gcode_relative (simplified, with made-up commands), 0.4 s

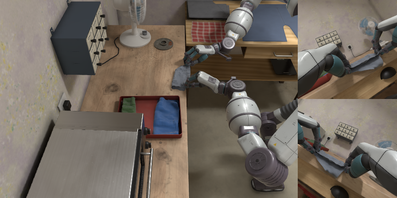R 619 -223 842, 69 30 -66, 64 15 75, 0, tips 21 52 151, 30 68 154, 6 66 152. L 614 -51 844, 70 -27 -66, -65 13 -75, 0, tips 22 -49 154, 29 -67 156, 6 -60 154. Base. Camera 700 985 1855, 9 -67 -74, -100 -9 -4

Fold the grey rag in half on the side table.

T1 G91 G1 X0.2 Y-1.0 Z6.3 A-0.4 B0.9 C0.0 S0.0
T1 M100 (thumb) -0.2 2.3 -0.7
T1 M100 (index) -0.1 -2.2 -0.5
T1 M100 (middle) -0.2 -2.4 -0.6
T2 G91 G1 X0.6 Y0.2 Z6.2 A0.0 B1.3 C-0.5 S0.0
